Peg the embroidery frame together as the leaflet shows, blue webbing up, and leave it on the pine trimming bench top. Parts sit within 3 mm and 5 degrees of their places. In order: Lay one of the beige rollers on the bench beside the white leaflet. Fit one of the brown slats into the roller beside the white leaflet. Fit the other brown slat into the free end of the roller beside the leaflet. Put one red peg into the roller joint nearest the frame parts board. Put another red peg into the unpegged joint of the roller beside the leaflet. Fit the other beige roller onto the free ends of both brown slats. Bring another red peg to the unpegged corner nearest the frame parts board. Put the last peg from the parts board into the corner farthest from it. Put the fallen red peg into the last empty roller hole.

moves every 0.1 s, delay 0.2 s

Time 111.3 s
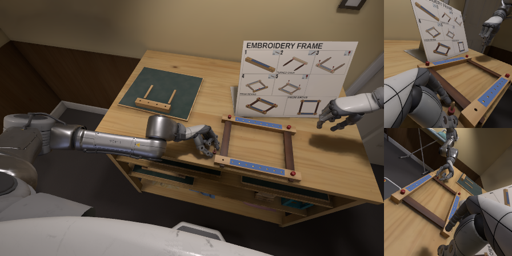C554 R622627344496600501403496524017t515528634i517574635m507547580r489543571e652553257 L523651334555571456438500422011t515469634i516430635m507453580r489457571e394598318 E513555

Lt500496500i500505500
Lt501496500i501505500
Lt501495500i501505500
L499500499t501495500i501505500
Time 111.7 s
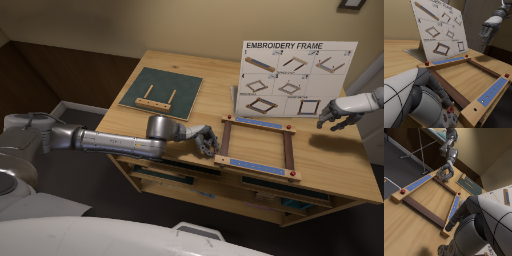C554 R622627344496600501403496524017t515528634i517574635m507547580r489543571e652553257 L523651334555571456438500422004t516465634i517436636m507453580r489457571e394598318 E513555

L498495500t500496499i500504499m500500499
L497489501t501491497i501509497m500500497r500499498
L496484503503501502500t501490496i502510496m500500496r500500497
L495482503506502505500t501494498i501505498r500500497
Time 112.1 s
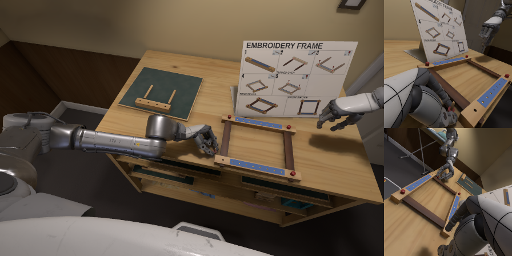C554 R622627344496600501403496524017t515528634i517574635m507547580r489543571e652553257 L522649334555571456438500422002t516464635i517438636m507453579r489457571e394596318 E513555

L494486504509503508500m500500497r500500497
L494491504512504510500t500493498i500506498m500500497r500500497e504480516
L495495504513504511500t501492498i501508497m500500497r500500497e506483515
L495497503514504511500t501494498i501506498m500500497r500499497e508487513
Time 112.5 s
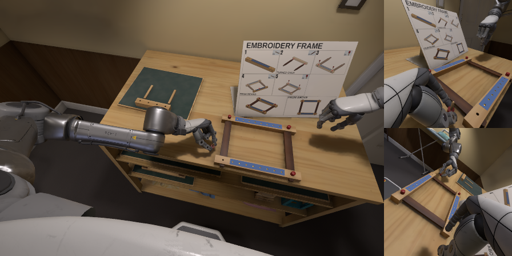C554 R622627344496600501403496524017t515528634i517574635m507547580r489543571e652553257 L520644336547580463435502424002t516464634i517438635m507453576r489456567e393591322 E513555

L495498503514504511500i501505498m500500497
L495499503514504512500m500500497r500499498
L495499502514504512500m500499497r500499498
L495499503514504512500i501506498
